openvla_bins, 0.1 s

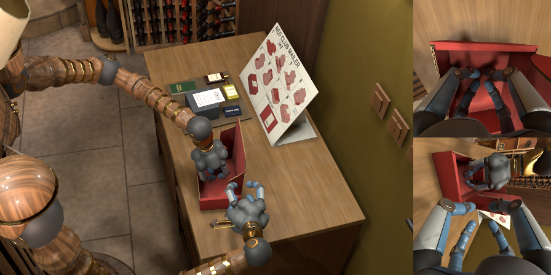R 118 182 1640, -9 -50 86, 68 -66 -31, 49, tips 0 -35 179, 34 0 179, 0 34 179, -35 0 179. L 34 131 1852, 20 57 80, 57 -73 37, 21, tips 0 21 179, 20 -1 179, 0 -20 178, -21 0 179. Base. Camera 2329, 0 -64 -77

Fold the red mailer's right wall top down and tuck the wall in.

127 123 132 128 128 128 65 128 128 128 128 128 128 128 128 128 128 128 128 128 128 128 128 128 128 61 128 128 128 128 128 128 128 128 128 128 128 128 128 128 128
